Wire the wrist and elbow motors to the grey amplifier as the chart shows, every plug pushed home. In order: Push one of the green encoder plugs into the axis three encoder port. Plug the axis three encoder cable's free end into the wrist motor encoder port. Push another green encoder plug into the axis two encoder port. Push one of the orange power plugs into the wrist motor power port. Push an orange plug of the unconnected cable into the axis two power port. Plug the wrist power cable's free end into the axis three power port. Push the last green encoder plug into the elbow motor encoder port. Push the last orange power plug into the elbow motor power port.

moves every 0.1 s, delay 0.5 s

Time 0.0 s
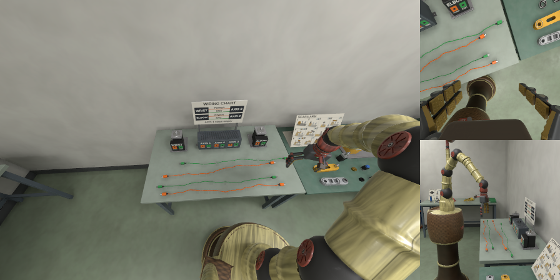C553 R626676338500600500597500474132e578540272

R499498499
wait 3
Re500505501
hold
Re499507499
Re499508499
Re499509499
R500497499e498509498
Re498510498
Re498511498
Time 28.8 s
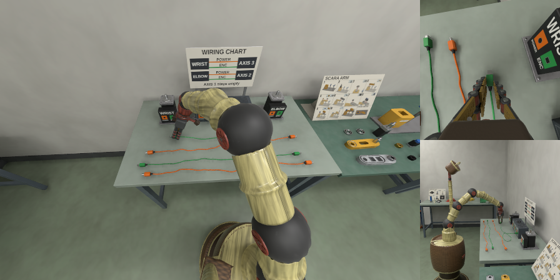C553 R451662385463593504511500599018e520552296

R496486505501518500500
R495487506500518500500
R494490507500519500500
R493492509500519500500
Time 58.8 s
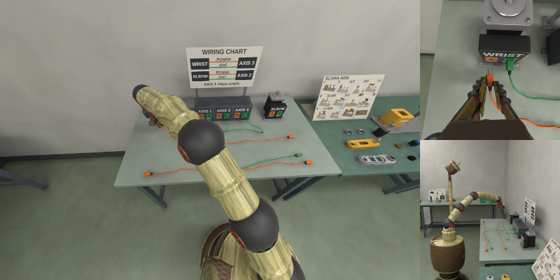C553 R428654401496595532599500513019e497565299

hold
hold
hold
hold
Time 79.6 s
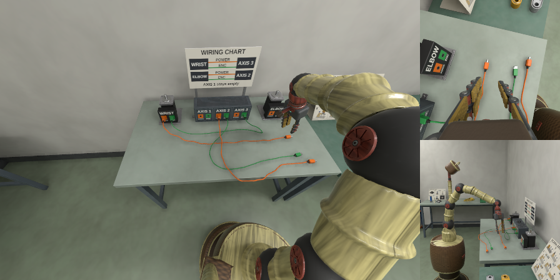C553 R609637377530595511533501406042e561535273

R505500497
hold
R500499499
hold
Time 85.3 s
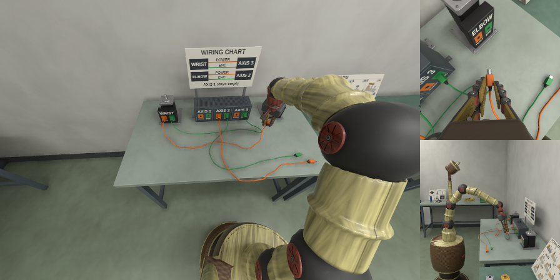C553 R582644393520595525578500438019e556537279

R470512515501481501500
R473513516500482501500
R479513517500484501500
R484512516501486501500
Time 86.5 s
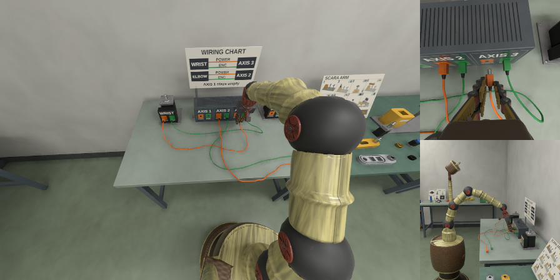C553 R548655409498595532600500505019e550544291

hold
hold
hold
hold
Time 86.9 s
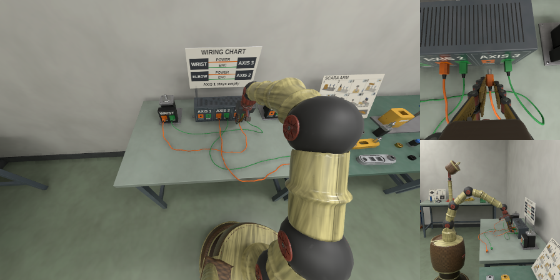C553 R547655409498595532600500506019e550544292

R500498502
R499499505501499500500
R499499506
R499499506
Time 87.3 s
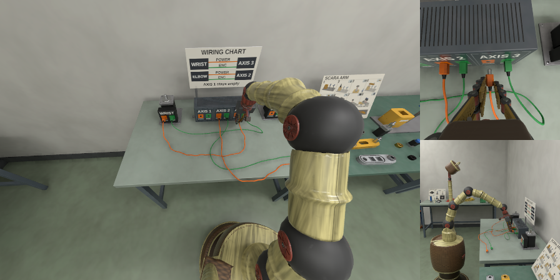C553 R547655409498595532600500506019e550544292

R499498506501500501500
R500498506
R501499505
R500500505
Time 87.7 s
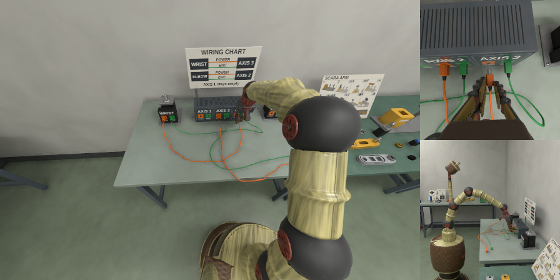C553 R547655411498595532600500506019e550545293

R500499506
R500497507
hold
hold
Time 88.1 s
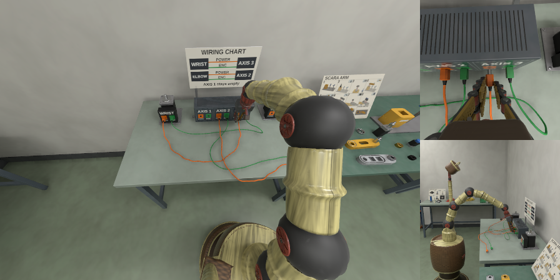C553 R547656414497594533600500507019e550546295

hold
R500498505
R500499510502500500500
R500499513
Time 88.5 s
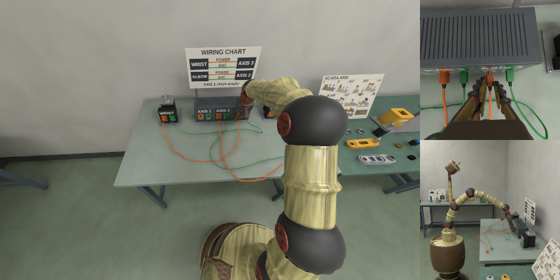C553 R546656416497595532600501507019e550548298

R500500515
hold
R500500511
hold
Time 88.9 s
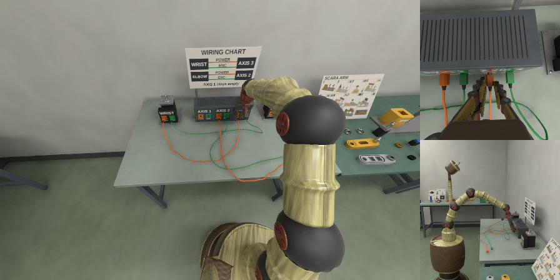C553 R546656418497595532600501507019e550548299

hold
R500499505
R501499500502501500500
R501498498
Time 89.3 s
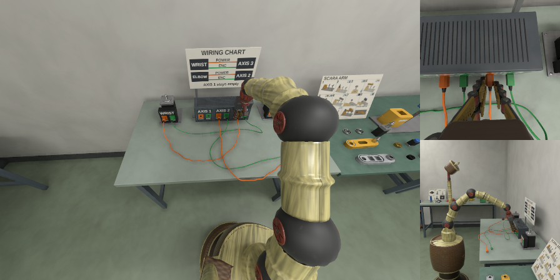C552 R546656421497595531600500507019e550550303

R501498497
R501498497
hold
hold
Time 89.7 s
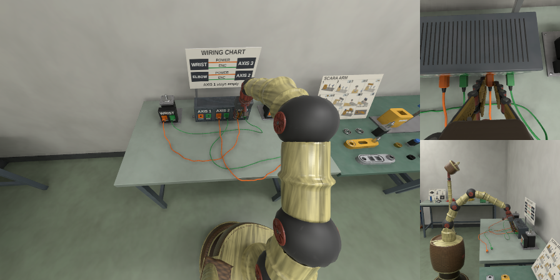C553 R546656420497595532600500507019e550550302

R501498497500500500523
hold
hold
hold
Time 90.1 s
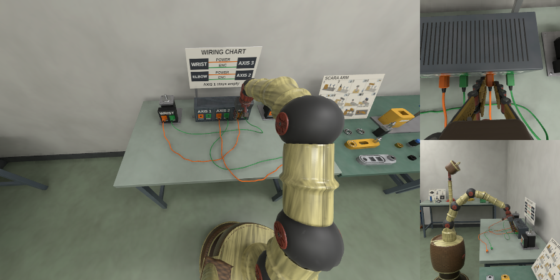C553 R546656418498595533600500507019e550549298

hold
hold
hold
hold
hold
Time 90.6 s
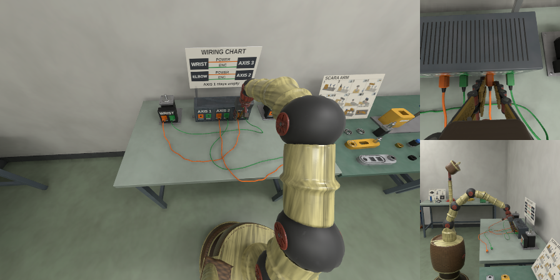C553 R546656417497595532600500507022e550548298

hold
hold
R501495497
R501490495
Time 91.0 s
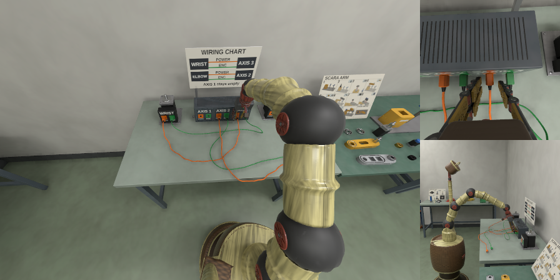C553 R546656418498595532600500507042e550548298

R502483491500502500500
R503477486500504500500
R506472483501507500500
R510470481501512499500
R516472480501516499500
R521475480501518499500
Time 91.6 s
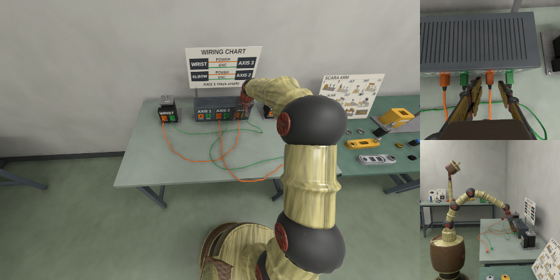C553 R547654417498595533600500507042e550548297

R527480479500519499500
R530483479500519499500
R532487480501519499500
R534489480501519498500
